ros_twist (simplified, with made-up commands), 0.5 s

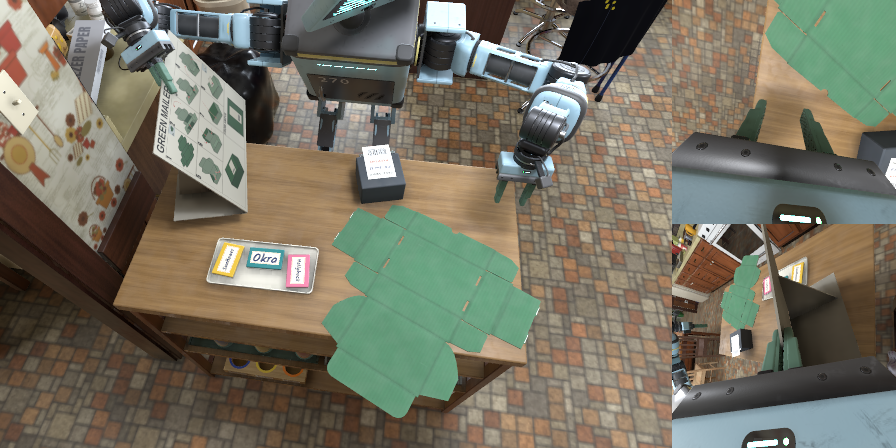R 414 -399 1153, 56 53 -64, 24 -84 -49, 3. L 506 442 999, 18 0 -98, 0 -100 0, 48. Base. Camera 1158 131 1879, -51 -9 -86, -15 99 -2

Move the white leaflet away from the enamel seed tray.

right_twist: {linear: {x: -0.058, y: -0.069, z: -0.085}, angular: {x: -0.01, y: 0.00, z: -0.50}}
right_gripper: {position: 0.000}
left_twist: {linear: {x: 0.000, y: 0.000, z: 0.000}, angular: {x: 0.00, y: 0.00, z: 0.00}}
left_gripper: {position: 0.048}
cmd_vel: {linear: {x: 0.000, y: 0.000}, angular: {z: 0.000}}
